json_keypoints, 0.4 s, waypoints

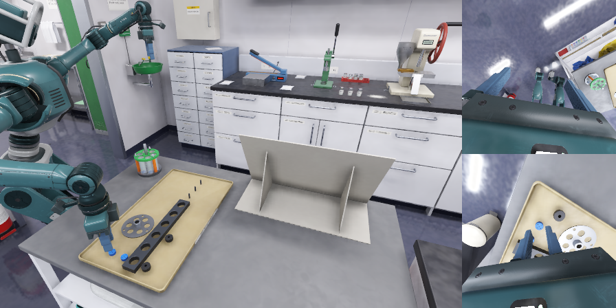R 256 -622 52, 0 0 -100, 4 100 0, 27. L 531 233 404, 0 0 -100, 0 -100 0, 110. Base. Camera 388 -1202 592, 33 81 -49, 92 -38 -2
{"right": {"points": [256.6, -622.0, 171.7, 255.1, -645.6, 51.7, 257.2, -598.8, 51.7]}, "left": {"points": [530.7, 233.2, 524.4, 530.7, 168.2, 404.4, 530.5, 298.2, 404.4]}, "base": [0.0, 0.0, 0.000]}

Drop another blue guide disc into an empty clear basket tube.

{"right": {"points": [256.8, -620.9, 139.1, 255.5, -644.6, 19.2, 257.6, -597.8, 19.1]}, "left": {"points": [530.5, 233.1, 524.6, 530.6, 168.1, 404.6, 530.4, 298.1, 404.6]}, "base": [0.1, 0.1, 0.000]}
